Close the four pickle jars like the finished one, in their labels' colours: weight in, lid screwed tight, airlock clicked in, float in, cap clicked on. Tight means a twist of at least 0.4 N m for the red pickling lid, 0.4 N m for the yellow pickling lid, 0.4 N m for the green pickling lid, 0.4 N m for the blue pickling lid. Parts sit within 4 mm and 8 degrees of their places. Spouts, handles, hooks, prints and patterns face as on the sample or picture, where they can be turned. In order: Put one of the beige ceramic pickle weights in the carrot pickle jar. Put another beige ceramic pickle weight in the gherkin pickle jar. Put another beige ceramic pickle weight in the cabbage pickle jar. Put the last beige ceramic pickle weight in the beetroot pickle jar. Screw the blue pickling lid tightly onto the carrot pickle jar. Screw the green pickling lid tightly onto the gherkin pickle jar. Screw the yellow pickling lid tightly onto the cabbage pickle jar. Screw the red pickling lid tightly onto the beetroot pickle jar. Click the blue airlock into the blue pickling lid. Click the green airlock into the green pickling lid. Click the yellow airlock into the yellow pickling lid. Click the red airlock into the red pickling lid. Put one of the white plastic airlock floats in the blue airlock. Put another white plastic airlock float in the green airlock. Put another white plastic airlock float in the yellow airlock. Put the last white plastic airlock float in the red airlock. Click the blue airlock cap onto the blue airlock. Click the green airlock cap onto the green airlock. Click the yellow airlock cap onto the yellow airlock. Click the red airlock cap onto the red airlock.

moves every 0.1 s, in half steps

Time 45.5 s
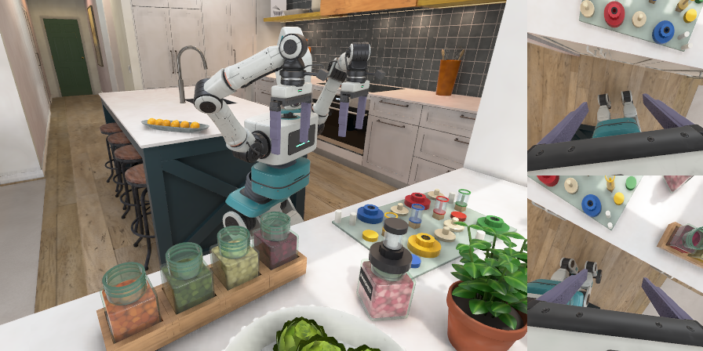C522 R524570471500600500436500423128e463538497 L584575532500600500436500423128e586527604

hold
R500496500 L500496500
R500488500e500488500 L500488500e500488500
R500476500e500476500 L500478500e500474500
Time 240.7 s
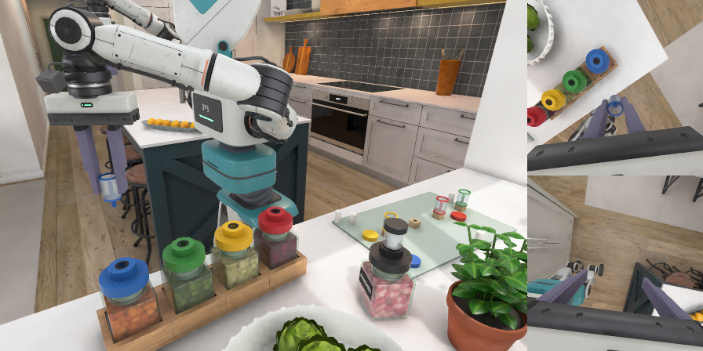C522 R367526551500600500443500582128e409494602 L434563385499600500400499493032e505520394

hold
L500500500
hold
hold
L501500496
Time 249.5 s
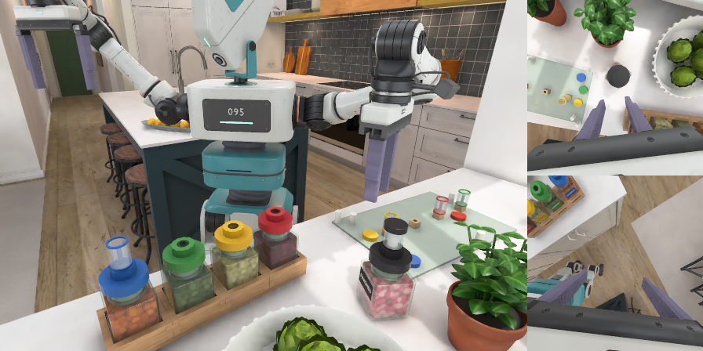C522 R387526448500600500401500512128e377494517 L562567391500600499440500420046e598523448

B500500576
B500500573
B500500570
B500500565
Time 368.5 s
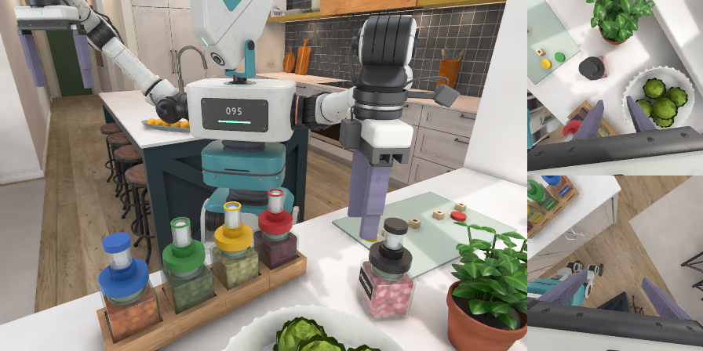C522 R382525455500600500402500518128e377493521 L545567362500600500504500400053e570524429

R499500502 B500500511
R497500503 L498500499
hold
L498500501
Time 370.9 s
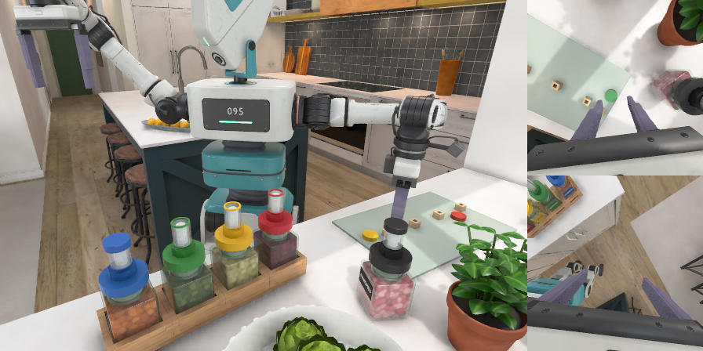C522 R383525453500600500401500517128e376493519 L583603414499600500456500410056e622547477

L515574517500508500500
L511552512
L505526505
L502508501
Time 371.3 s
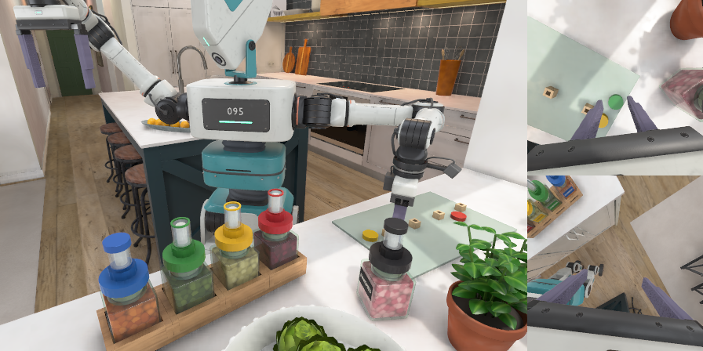C522 R383525453500600500401500517128e376493519 L585613416499600500454499411056e623550481

hold
hold
L491518504
L483536507
L485538506
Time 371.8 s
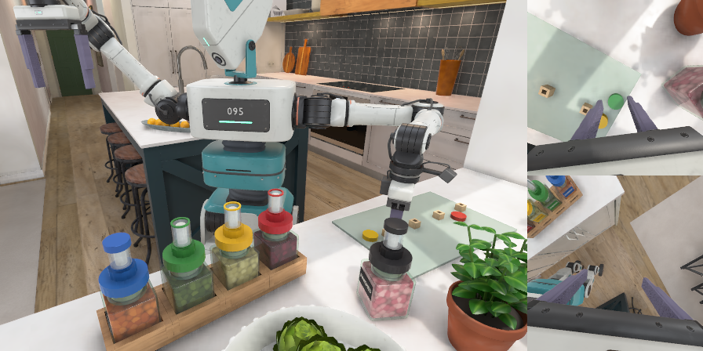C522 R383525453500600500401500517128e376493519 L583617417499600500454500411056e623550481

L492532502499500498500
L499524502
L500514500
hold
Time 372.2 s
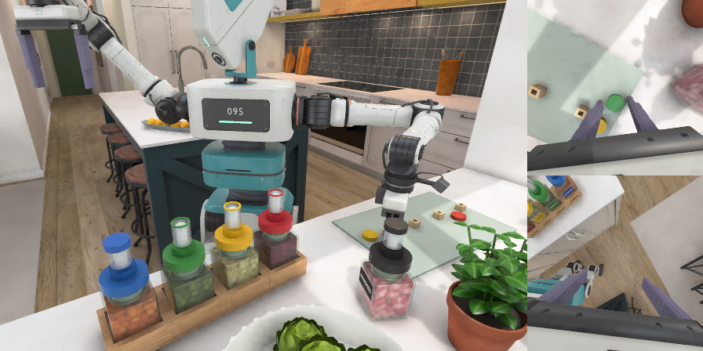C522 R383525453500600500401500517128e376493519 L582622418500600500454500411056e623551481

hold
L500500500500500500477
hold
hold
hold
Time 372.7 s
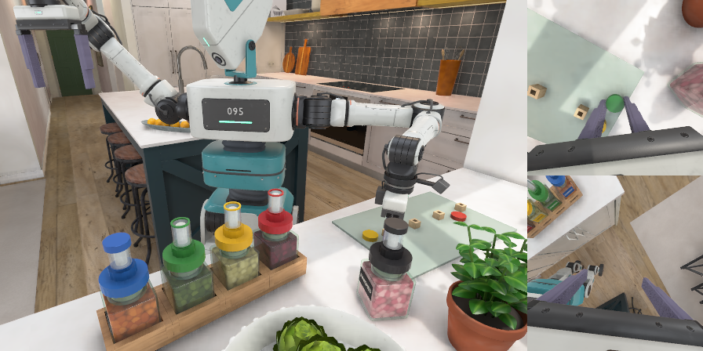C522 R383525453500600500401500517128e376493519 L582622418500600500454500411041e623551481

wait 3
L500500500500500500490
hold
hold
L500472500
L499442498
L494420493
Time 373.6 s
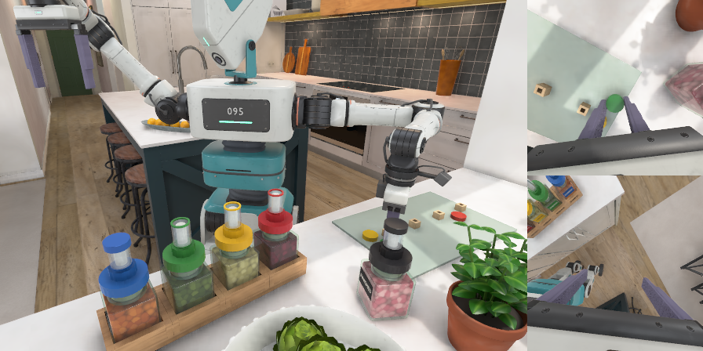C522 R383525453500600500401500517128e376493519 L582616418500600500454500411040e623550481

L488406485
L485402481
L483402482e483468459
L482402480e483462459
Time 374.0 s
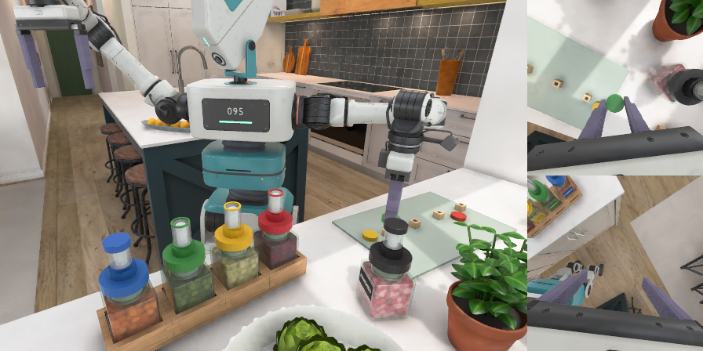C522 R383526453500600500401500517128e376493519 L580597414500600500454500411040e621546474

L482402480e481462459
L482402480e476460457
L481406476e472456456
L467430459e463456448
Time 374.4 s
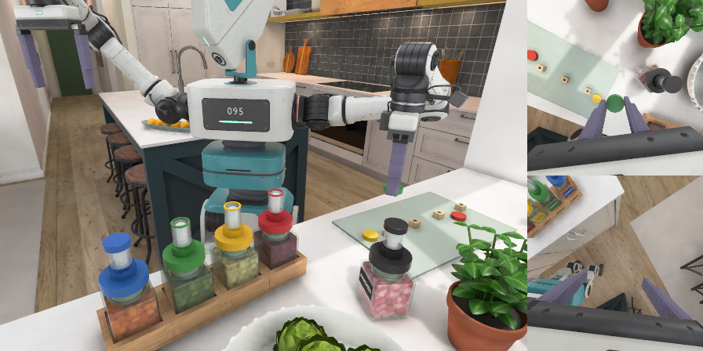C522 R383526453500600500401500517128e376493519 L575573409500600500454500411040e616536464

L449458441e453456438
L439484427500500500500e447456440
L434496422e442458443
L434500422e435466443
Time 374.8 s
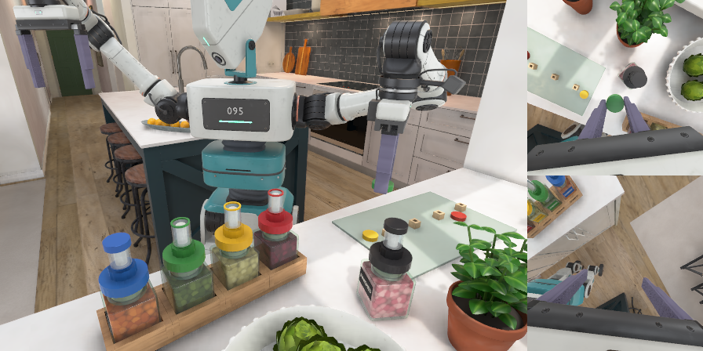C522 R383526453500600500401500517128e376493519 L564567397500600501455501411040e603526451

L434502420
L435502420
L438502423
L448502435
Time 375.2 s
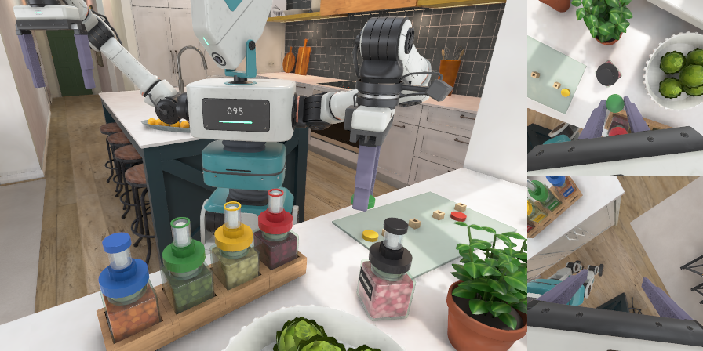C522 R383525453500600500401500517128e376493519 L548567378500600501455501411040e586522438

L458502451
L478502473
L495502489
hold
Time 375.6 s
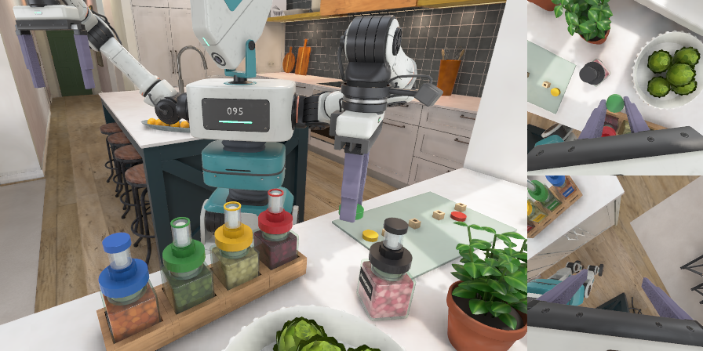C522 R383526453500600500401500517128e376493519 L542567371500600500454500411040e577522433

hold
B500500499
B500500491
B500500477
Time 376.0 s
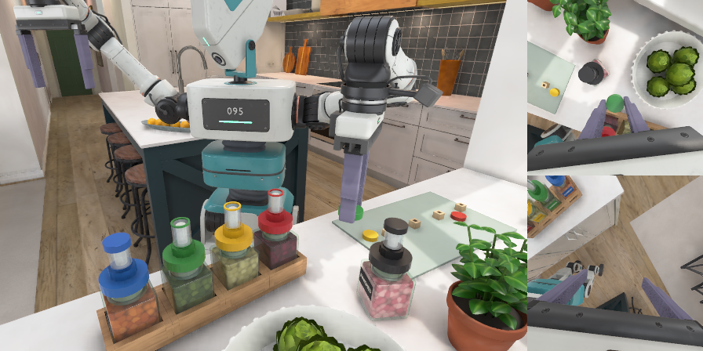C522 R382525454500600500402500518128e376493520 L541567370500600500454500411040e576522433

R499500502 L496498501 B500500461
R497500503 B500500448
L496500501 B500500439
B500500433
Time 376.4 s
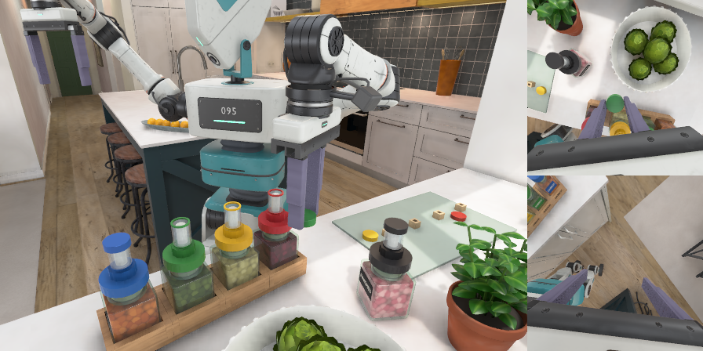C522 R373525471500600500405500532128e377493538 L517567365500600500441500419040e562522421

B500500432
B500500436
B500500444
R500500500 B500500455
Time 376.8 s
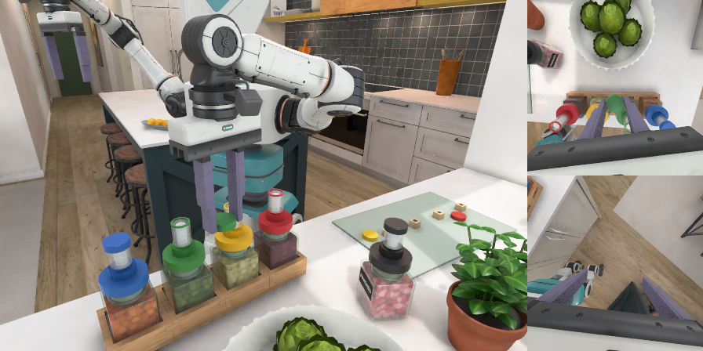C522 R366525496500600500413500550128e383493560 L485567363501600500426501433040e540522409

B500500469
B500500485
R501500498 L504500499
hold
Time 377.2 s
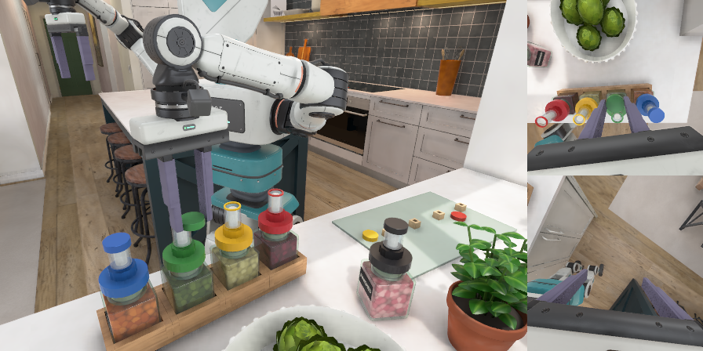C522 R364526503500600500417500555128e385493566 L476567363500600500422500437040e534522406

R501500498
hold
hold
hold
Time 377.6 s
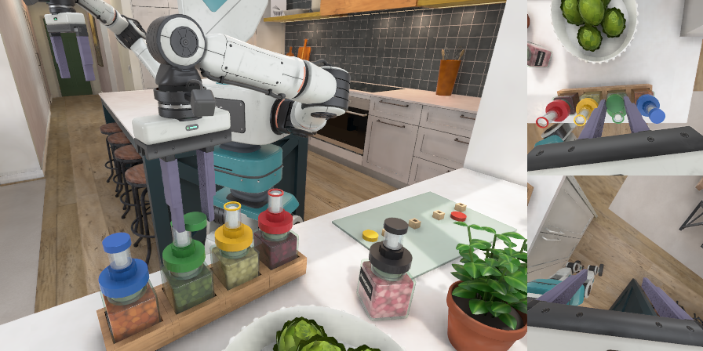C522 R364526502500600500416500555128e385493566 L477567363500600500422500437040e534522406

hold
L486500518497500503500
L471502539495500505500
L464504551496500507500
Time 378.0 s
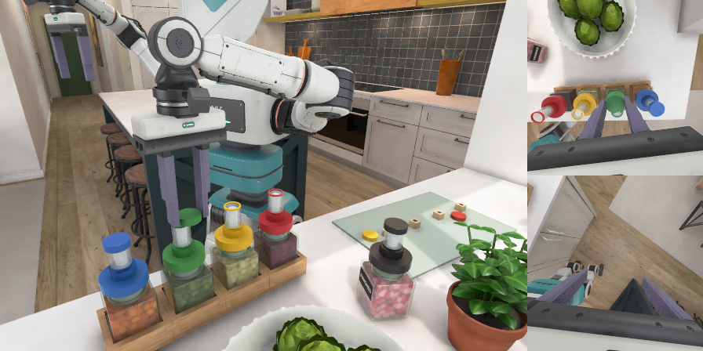C522 R364526502500600500416500555128e385493566 L474568367498600498422497437040e536522406

L464510551496500507500
L475520531496500507500
L488524509496500507500
L498518501
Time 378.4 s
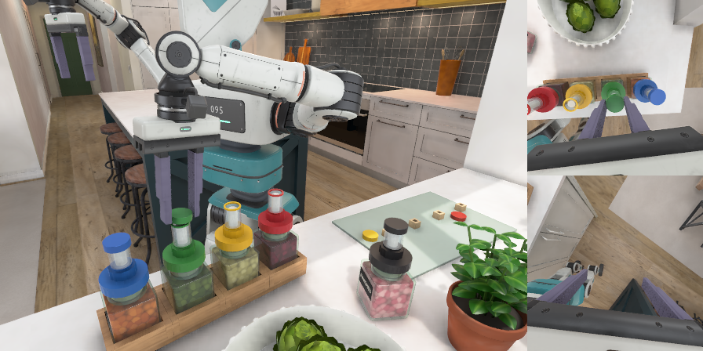C522 R364526502500600500417500555128e385493566 L468572374493600493423490437040e540524406

L500510500
L497504497
L495502495
L497504497501500498500
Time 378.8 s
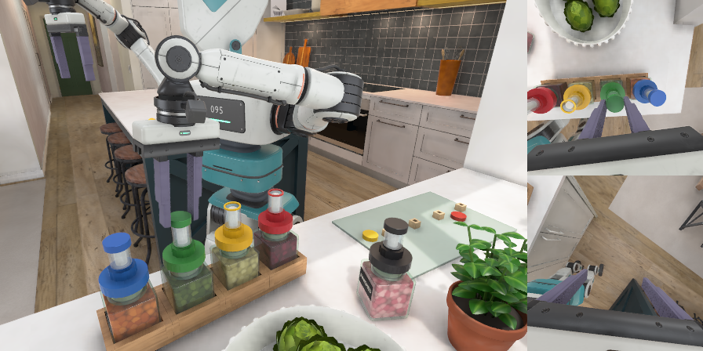C522 R364526502500600500417500555128e385493566 L468573374493600494423491437040e540524405

L500504500505500495500
L501504502508500492500
L502504501509500487500
L500504500
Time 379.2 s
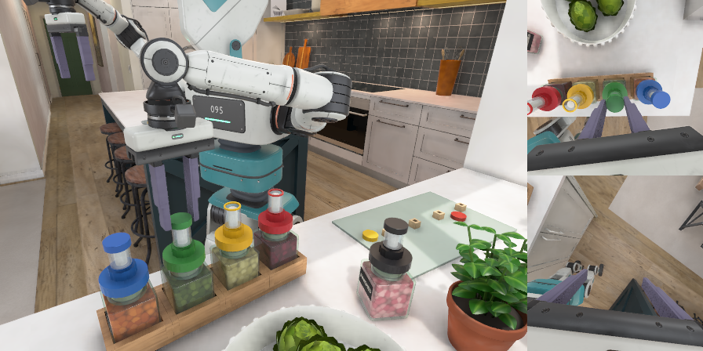C522 R364526502500600500417500555128e385493566 L468574374500600500422500437040e535524405

L500502500501500498500
hold
hold
L498506501
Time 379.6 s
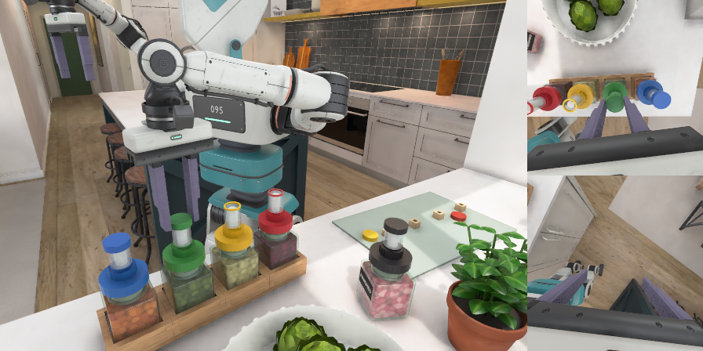C522 R364526503500600500416500555128e385493566 L468574374500600500422500437040e534524405

L500512500
L500514500
L500522500
L500528500
